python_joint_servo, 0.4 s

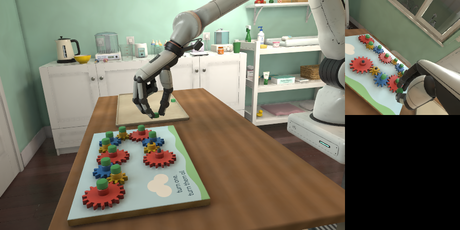R joints 6 19 98 7 33 -32, 718 -24 97, -1 0 -100, 99 10 -1, 14, tips 21 48 176, 34 82 178, 9 84 178, -15 60 80, -31 60 72. Torso joints 358. Base. Camera 797 786 348, -15 -94 -31, -98 18 -5
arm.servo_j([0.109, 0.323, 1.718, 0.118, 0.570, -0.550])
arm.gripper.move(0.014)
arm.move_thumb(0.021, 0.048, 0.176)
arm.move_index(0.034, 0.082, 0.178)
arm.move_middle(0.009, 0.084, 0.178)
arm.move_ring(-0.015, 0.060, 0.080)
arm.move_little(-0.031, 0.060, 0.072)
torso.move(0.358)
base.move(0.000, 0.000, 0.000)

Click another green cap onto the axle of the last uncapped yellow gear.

arm.servo_j([-0.054, 0.375, 1.650, -0.031, 0.556, -0.299])
arm.gripper.move(0.000)
arm.move_thumb(0.022, 0.058, 0.173)
arm.move_index(0.033, 0.078, 0.176)
arm.move_middle(0.009, 0.079, 0.176)
arm.move_ring(-0.015, 0.061, 0.079)
arm.move_little(-0.030, 0.059, 0.072)
